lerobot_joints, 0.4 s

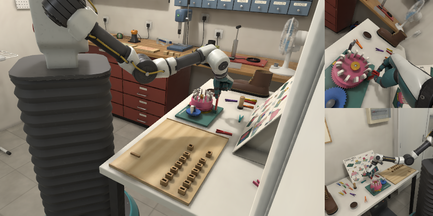R joints 44 -6 61 16 -73 -34, 649 -106 111, 1 2 -100, 80 60 2, 0, tips 15 36 124, 16 57 125, 7 45 63, -10 43 56, -22 42 51. Torso joints 459. Base. Camera 54 -981 535, 30 84 -45, 95 -31 5
{"j1.pos": 44.3, "j2.pos": -6.5, "j3.pos": 60.9, "j4.pos": 16.2, "j5.pos": -73.1, "j6.pos": -33.5, "grip.pos": 0, "thumb_x.pos": 15.0, "thumb_y.pos": 35.8, "thumb_z.pos": 124.0, "index_x.pos": 15.9, "index_y.pos": 57.4, "index_z.pos": 125.2, "middle_x.pos": 6.5, "middle_y.pos": 45.0, "middle_z.pos": 62.9, "ring_x.pos": -10.1, "ring_y.pos": 43.3, "ring_z.pos": 55.6, "little_x.pos": -21.9, "little_y.pos": 41.9, "little_z.pos": 51.1, "t1.pos": 458.7, "forward.pos": 0.0, "left.pos": 0.0, "turn_left.pos": 0.0}

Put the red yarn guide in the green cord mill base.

{"j1.pos": 44.2, "j2.pos": -6.4, "j3.pos": 60.0, "j4.pos": 16.3, "j5.pos": -72.2, "j6.pos": -33.8, "grip.pos": 4, "thumb_x.pos": 14.4, "thumb_y.pos": 32.5, "thumb_z.pos": 124.1, "index_x.pos": 15.2, "index_y.pos": 61.0, "index_z.pos": 125.6, "middle_x.pos": 6.5, "middle_y.pos": 44.9, "middle_z.pos": 62.7, "ring_x.pos": -10.3, "ring_y.pos": 43.6, "ring_z.pos": 55.3, "little_x.pos": -21.3, "little_y.pos": 41.3, "little_z.pos": 51.2, "t1.pos": 458.7, "forward.pos": -0.1, "left.pos": -0.1, "turn_left.pos": 0.0}
